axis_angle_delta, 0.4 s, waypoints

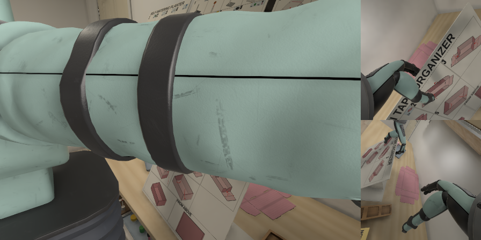R 521 -341 1093, 0 0 -100, 58 82 0, 81, tips 13 -10 103, 18 89 104, 3 90 105. L 442 -43 1008, -24 4 -97, -96 16 24, 53, tips 13 -7 104, 18 -72 105, 4 -73 105. Base. Camera 74 -505 1314, 51 79 -32, 84 -55 -2

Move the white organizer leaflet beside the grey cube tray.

right position: 0.0 0.0 0.0; rotation: -0.39 0.04 0.92 0.5; thumb: 0.0 0.0 0.0; index: 0.0 0.0 0.0; middle: 0.0 0.0 0.0
left position: 0.0 0.0 0.1; rotation: -0.80 0.20 -0.57 0.2; gripper: 3.9; thumb: 0.0 -0.6 0.0; index: 0.0 0.8 0.0; middle: 0.0 0.8 0.0
base: 0.0 0.0 0.0
